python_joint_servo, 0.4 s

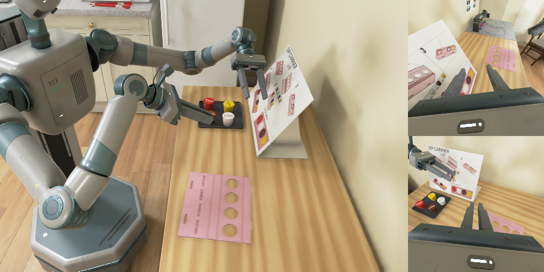R joints 74 21 -47 116 -123 84 38, 652 46 250, 57 61 -56, 68 -72 -9, 13. L joints 51 50 -17 95 -88 76 -12, 715 324 191, 53 -68 -50, -70 -69 20, 64. Torso joints 577. Base. Camera 990 -669 834, -34 69 -64, 89 45 2
right.servo_j([1.291, 0.365, -0.818, 2.028, -2.147, 1.461, 0.667])
right.gripper.move(0.013)
left.servo_j([0.897, 0.868, -0.295, 1.662, -1.543, 1.331, -0.208])
left.gripper.move(0.064)
torso.move(0.577)
base.move(0.000, 0.000, 0.000)

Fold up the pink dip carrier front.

right.servo_j([1.228, 0.418, -0.880, 1.958, -2.178, 1.457, 0.595])
right.gripper.move(0.000)
left.servo_j([1.056, 0.672, -0.512, 1.503, -1.650, 1.419, -0.320])
left.gripper.move(0.058)
